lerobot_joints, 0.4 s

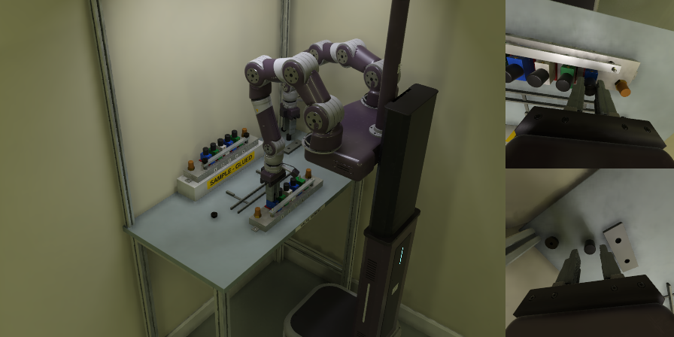R joints 13 78 17 51 1 34 -84, 537 -294 54, -1 1 -100, -94 33 1, 38. L joints 1 37 57 105 0 -20 -1, 256 192 89, 0 0 -100, -1 100 0, 22. Torso joints 928. Base. Camera -790 1575 1382, 53 -64 -56, -77 -64 0
{"right_j1.pos": 12.6, "right_j2.pos": 77.8, "right_j3.pos": 17.4, "right_j4.pos": 51.2, "right_j5.pos": 0.6, "right_j6.pos": 34.0, "right_j7.pos": -83.8, "right_grip.pos": 40, "left_j1.pos": 1.2, "left_j2.pos": 37.5, "left_j3.pos": 57.3, "left_j4.pos": 105.0, "left_j5.pos": 0.0, "left_j6.pos": -20.1, "left_j7.pos": -0.9, "left_grip.pos": 24, "t1.pos": 927.5, "forward.pos": 0.0, "left.pos": 0.0, "turn_left.pos": 0.0}

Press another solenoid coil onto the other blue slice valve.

{"right_j1.pos": 12.5, "right_j2.pos": 77.8, "right_j3.pos": 17.4, "right_j4.pos": 51.3, "right_j5.pos": 0.5, "right_j6.pos": 34.0, "right_j7.pos": -83.8, "right_grip.pos": 40, "left_j1.pos": 1.2, "left_j2.pos": 38.5, "left_j3.pos": 57.5, "left_j4.pos": 104.1, "left_j5.pos": 0.0, "left_j6.pos": -20.4, "left_j7.pos": -0.8, "left_grip.pos": 0, "t1.pos": 927.5, "forward.pos": 0.2, "left.pos": 0.1, "turn_left.pos": 0.0}
